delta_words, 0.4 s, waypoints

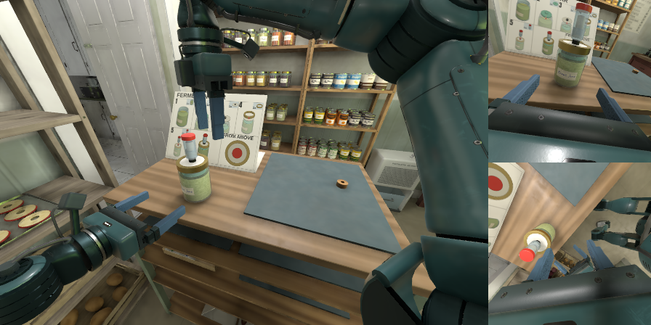R -69 98 319, -1 100 0, 55 1 -83, 64. L -199 275 289, 41 15 90, 91 1 -42, 110. Base. Head -24 29. Camera 344, 0 49 87, 100 0 0

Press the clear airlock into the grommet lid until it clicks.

done
